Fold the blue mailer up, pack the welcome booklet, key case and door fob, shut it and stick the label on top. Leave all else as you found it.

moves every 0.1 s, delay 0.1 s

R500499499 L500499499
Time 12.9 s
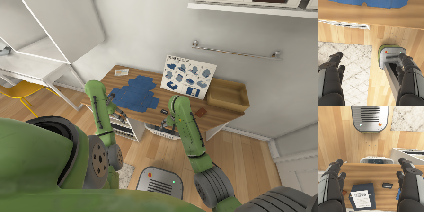C555 R524659318500600500403500524126t518426647i518574647m482574647r482426647e548617248 L430652336500600500597500476126t518574647i518426647m482426647r482574647e453615267

Lt500502499i500498499m500498499r500502499
R501500499 Lt500510495i500490495m500490495r500510495
Lt500519488i500480489m500480489r500520489
Lt500522483i500476484m500476484r500524484
Lt500517485i500481486m500481486r500519486
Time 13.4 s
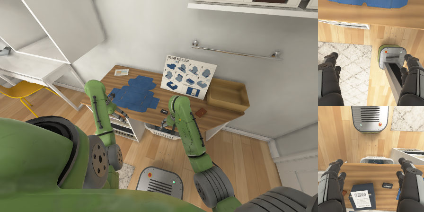C555 R524659318500600500403500524126t518426647i518574647m482574647r482426647e548617248 L429652336500600500597500476126t518592635i518408637m482408637r482591637e453615267

hold
Lt500503497i500495496m500495496r500505496
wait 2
Rt500498499i500503499m500503499r500497499
Rt500490495i500510495m500510495r500490495
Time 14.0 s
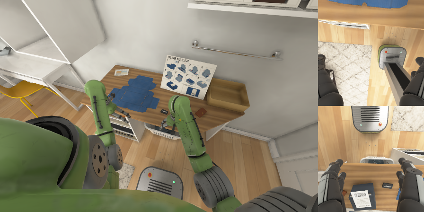C555 R524659318500600500403500524126t518426646i518574647m482574647r482426647e548617248 L430652336500600500597500476126t518600627i518398628m482398628r482602628e453615267

Rt500481488i500520489m500520489r500480489
Rt500477483i500524484m500524484r500476484
Rt500483485i500519486m500519486r500481486
hold
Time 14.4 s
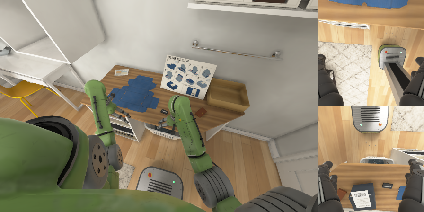C555 R524659318500600500403500524126t518402630i518598632m482598632r482402632e548617248 L430652336500600500597500476126t518600627i518398628m482398628r482602628e453615267

Rt500497497
hold
Rt500501501i500499500m500499500r500501500 Lt500499501i500501500m500501500r500499500
R506499505503495497500t500508506i500493504m500493504r500507504 Lt500493506i500507504m500507504r500493504
R516498514507488492500t500512510i500488508m500488508r500512508e499506502 Lt500487511i500512508m500512508r500488508
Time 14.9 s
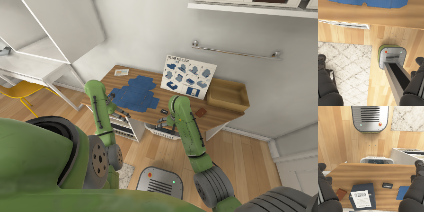C555 R525659319502600502402501521126t518402629i518597632m482597632r482403632e548617248 L430652336500600500597500476126t518598629i518402631m482402631r482598631e453615267

R523496521510481488500t500512510i500487509m500487509r500513509 Lt500488510i500513509m500513509r500487509
R527494526511477485500t500511509i500488508m500488508r500512508 Lt500499501i500502501m500502501r500498501
R528490530511473483500t500511508i500490507m500490507r500510507 Lt500490505i500518508m500518508r500482508
R528488533511469481500t500512507i500488507m500488507r500512507 Lt500497502i500505503m500505503r500495503
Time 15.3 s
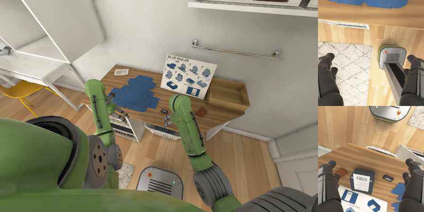C555 R536655331519596520403521489126t518417642i518583641m482583641r482417641e548618249 L430651336500600500597500476126t518588637i518413638m482413638r482587638e453615267

R525486533510468480500t500511505i500487505m500487505r500513505
R519485530509470481500t500509502i500486503m500486503r500514503 Lt500499501i500502502m500502502r500498502
R515485528508470481500t500506501i500490501m500490501r500510501 Lt500483507i500528509m500528509r500472509
R512483530507467480500t500504500i500489500m500489500r500511500 Lt500499501i500499500m500499500r500501500
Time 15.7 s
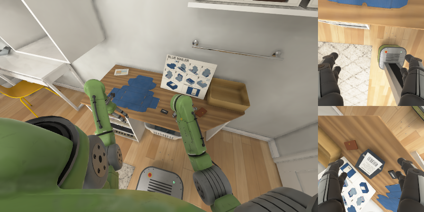C555 R546649346530585543427549453121t518430646i518567647m482567647r482433647e548620249 L430651335500600500597500476126t518580642i518424644m482424644r482576644e453615267

R508483529506467479500t500503500i500488500m500488500r500512500
R505484527506470480500t500505500i500488500m500488500r500512500 Lr500515494
R502482526506470480500t500510500i500488500m500488500r500512500e502499496
R500479527507469477500t500511500i500488500m500488500r500512500
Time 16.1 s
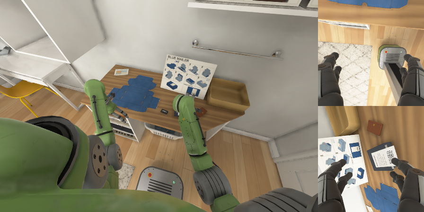C555 R548642359529572563473569433100t518437647i518553647m482553647r482447647e549621248 L429652335500600500597500476126t518583641i518417641m482417641r482583641e453615267

R503476525508472475500t500510500i500488500m500488500r500512500
R509473522510478474500t500509500i500488500m500488500r500512500
R513468521511482471500t500509500i500488500m500488500r500512500
R515462520512484467500t500510500i500488500m500488500r500512500
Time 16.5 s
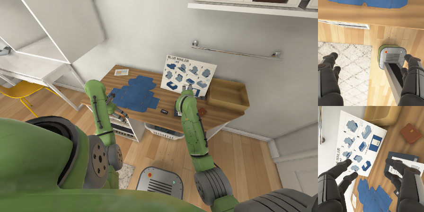C555 R551631370529552581527577441073t518450647i518538647m482538647r482462647e549622248 L429652336500600500597500476126t518584641i518416641m482416641r482584641e453615267

R514459517513486465500t500510500i500495500m500495500r500505500
R512459514512489466500t500510500i500495500m500495500r500505500
R508460510511491467500t500511500
R505459507511492466500t500501500i500498500m500498500r500502500
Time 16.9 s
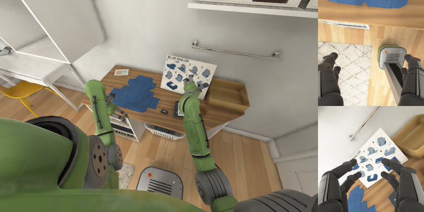C555 R556612377532521592571559462052t518463647i518531647m482531647r482469647e550623247 L429652335500600500597500476126t518584641i518416641m482416641r482584641e453615267

R501459505511494464500t500510498i500483496m500483496r500517496
R497459503510495464500t500503500i500499500m500499500r500501500
R491461501510495463500t500505500
R486463499510495462500
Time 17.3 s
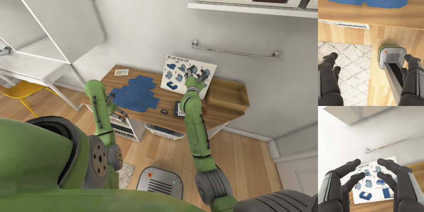C555 R555594380527491596595517474042t518469646i518526646m482526646r482474646e550624247 L429652335500600500597500476126t518584641i518416641m482416641r482584641e453615267

R482468498508495463500
R480474497507496466500
R476479496507496466500i500501500m500501500r500499500
R470481496506496463500
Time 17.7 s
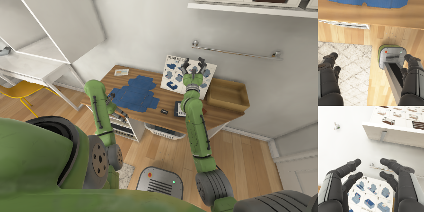C555 R545582379511470595592468480044t518470646i518529647m482529647r482471647e551624247 L429652335500600500597500476126t518584641i518416641m482416641r482584641e453615267

R469487496505496463500
R470494496504496466500
R470502496502496465500
R469508497501496461500
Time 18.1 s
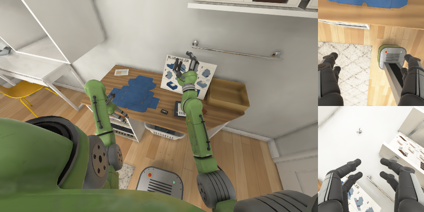C555 R531579378488465593563425481044t518470646i518530647m482530647r482470647e551619245 L429652335500600500597500476126t518584641i518416641m482416641r482584641e453615267

R471513497500497462500
R476517498499497466500
R481523499498498467500
R485530500497498463500
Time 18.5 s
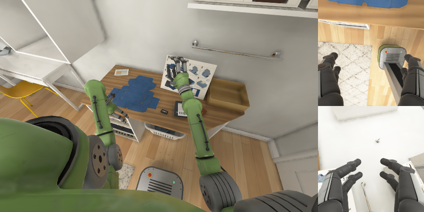C555 R519587377469478592516403482044t518470646i518530647m482530647r482470647e551615245 L430652336500600500597500476126t518584641i518416641m482416641r482584641e453615267

R488533499496498463500e500507502 Le500499500
R494532499495499466500e500510503
R499533498494500467500e500513503 L509501507500505500500e500500500
R504538497494499465500 L523505522500513500500
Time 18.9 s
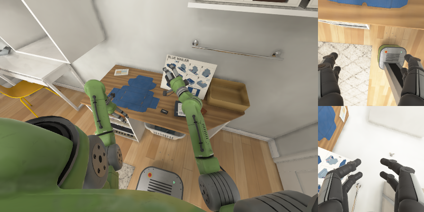C555 R515602377462504593464407489044t518470646i518530647m482530647r482470647e551618245 L431652337500600500596500473126t518584641i518416641m482416641r482584641e453615268

R509540496493499463500 L533508534500518500500
R513541496492499463500 L536508537501520500500
R516538493491497464500 L536508537501521500500
R516536489490495466500 L536508536501522500500
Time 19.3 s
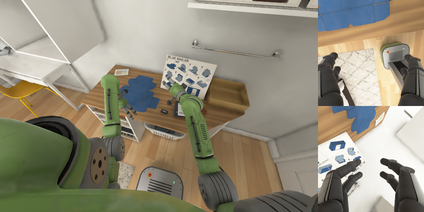C555 R521621375470533589420440495044t518470646i518530647m482530647r482470647e551618245 L446656352499600499584500446126t518584641i518416641m482416641r482584641e455616279

R514535484490492466500 L536508536501523499500
R510536480489486466500 L535508536501524499500
R506533477488482468500 L536508536501525499500
R504529477488481471500 L536508537502526500500
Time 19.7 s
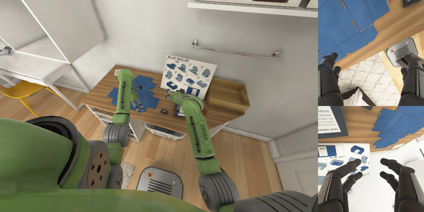C555 R526638367478559577402485484044t518470646i518530647m482530647r482470647e551617244 L461660369500600498560499420126t518584641i518416641m482416641r482584641e459616295

R504526476489480474500 L536507537502527500500
R504523475489479477500 L536507536501529499500
R506522473488476477500 L535508536501530499500
R509522470487472475500 L535508536502530499500
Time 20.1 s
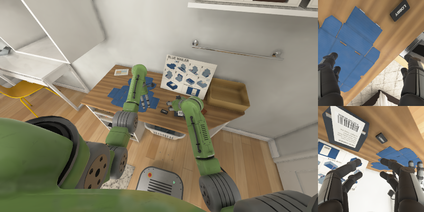C555 R528649356482579559413516453044t518470646i518530647m482530647r482470647e551616244 L476664385500600498521498402126t518584641i518416641m482416641r482584641e465613310

R512521469487472475500 L536507537502531499500
R514517470488473477500 L536508537502531499500
R516513472488475479500 L527506528502524499500
R519511474487476480500 L513501512502512500500
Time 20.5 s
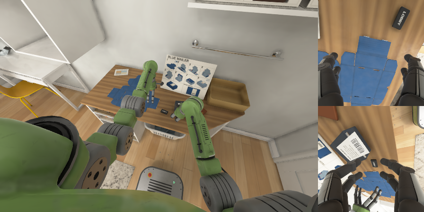C555 R535658343493592539448530420044t518470646i518530647m482530647r482470647e551615243 L490668400500600498479498402126t518584641i518416641m482416641r482584641e473603325

R519508477488479482500 L502499502
R515504481491484486500
R509502488494490491500
R504500495
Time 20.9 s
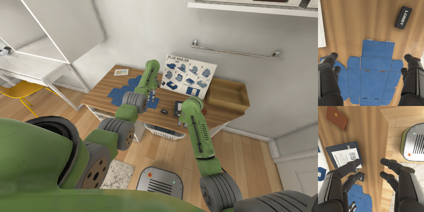C555 R542660335506596526476527407044t518470646i518530647m482530647r482470647e551614244 L491668401500600499476499403126t518584641i518416641m482416641r482584641e474603326

R501500499
hold
hold
hold
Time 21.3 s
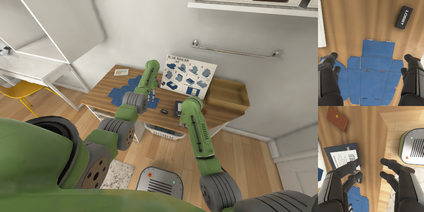C555 R543661335506597525477526406044t518470646i518530647m482530647r482470647e551614244 L491668401500600500477499403126t518584641i518416641m482416641r482584641e474603325

L500498498
R499499497 L500498497
Re498526508 L500498496
Re498526509
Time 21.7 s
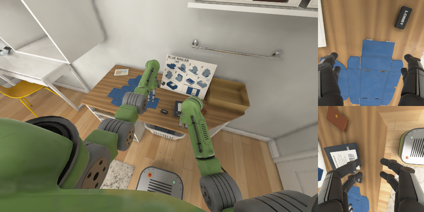C555 R542660334506597525477526406044t518470646i518530647m482530647r482470647e551614243 L491668400500600499477499403126t518584641i518416641m482416641r482584641e474604325

R500499499 L500498499
hold
hold
B500503500
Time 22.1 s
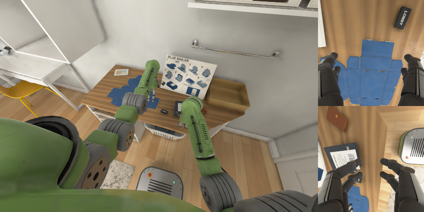C555 R542660334506597525477526406044t518470646i518530647m482530647r482470647e551614243 L491668400500600499477499403126t518584641i518416641m482416641r482584641e474604325

B500509499
B499517498
B498525498
B498533498
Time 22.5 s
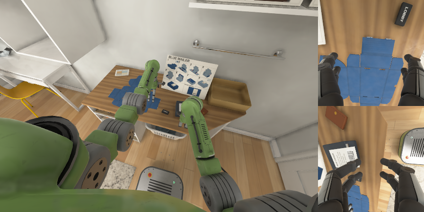C555 R541660334506597525476526406044t518470646i518530647m482530647r482470647e549614244 L490667400499600500477499403126t518584641i518416641m482416641r482584641e472604325

B498540497
B498545497
B498550496
B498555496
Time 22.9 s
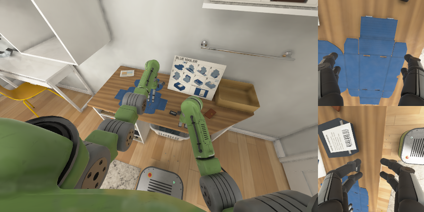C555 R542660334506597525477526406044t518470646i518530647m482530647r482470647e551614244 L491668400500600500477500403126t518584641i518416641m482416641r482584641e473604325

B497559495
B497561495
B497562495
B497564497
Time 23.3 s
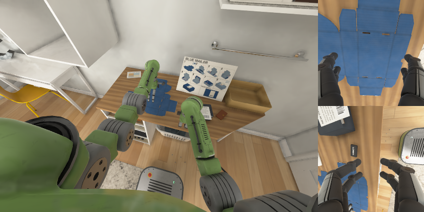C554 R542660335506597525476526406044t518470646i518530647m482530647r482470647e550616246 L491667401500600500476500403126t518584641i518416641m482416641r482584641e473605327

B497571497
B498567494
B497561496
B498557495
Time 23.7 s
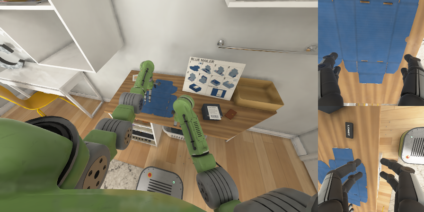C554 R529661337506597525477526406044t518470646i518530647m482530647r482470647e535615249 L477669403500600499477499403126t518584641i518416641m482416641r482584641e455606328

B498551495
B497544495
B497537496
B498531498
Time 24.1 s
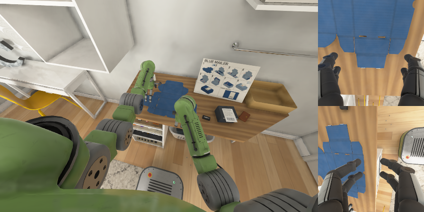C554 R532661337506596526476526406044t518470646i518530647m482530647r482470647e537615249 L480668403499600500477500403126t518584641i518416641m482416641r482584641e458606329

B499527499
L492503502500500499500 B499521499
R495501502 L496502501 B499514499
hold
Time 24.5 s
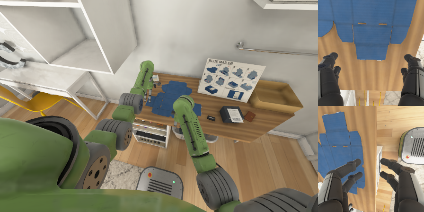C554 R531661337507596525477526406044t518470646i518530647m482530647r482470647e539615249 L480669402500600500477500403126t518584641i518416641m482416641r482584641e459606328

hold
hold
hold
hold
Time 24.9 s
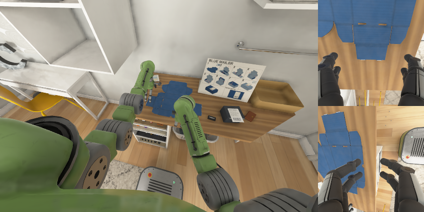C554 R530661337506596526476526406044t518470646i518530647m482530647r482470647e535615250 L479668403499600500476500403126t518584641i518416641m482416641r482584641e456606329

hold
hold
hold
hold
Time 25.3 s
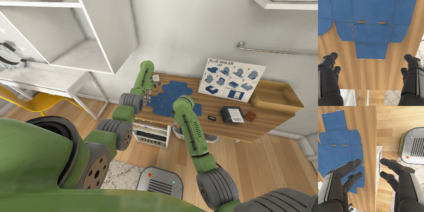C554 R531661337506596526477526406044t518470646i518530647m482530647r482470647e537615249 L479668403500600500477500403126t518584641i518416641m482416641r482584641e458606328

R499501500500500500500 L500501499
R497505500e507506489 L498505500e516502497
R497512501e507513490 L497513501e516508498
R497517501e508518490 L498517501e517511498
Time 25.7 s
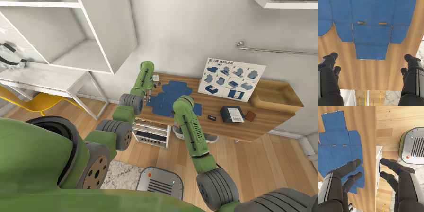C554 R530661337506596526477527406044t518470646i518530647m482530647r482470647e536615249 L478668403500600500477500403126t518584641i518416641m482416641r482584641e457607329

R498514502e508516490 L499514501e517508498
L500507501
R499502501
L499501500
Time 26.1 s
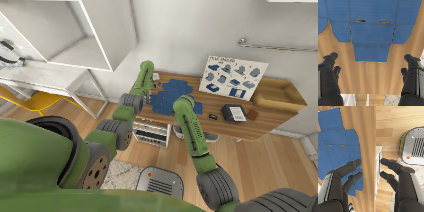C554 R530661337506596526477527406044t518470646i518530647m482530647r482470647e537615249 L479668403500600500477500403126t518584641i518416641m482416641r482584641e457607328

hold
hold
L497516502t500497502i500503502m500503502r500497502
L496529503t500495502i500507503m500507503r500494503
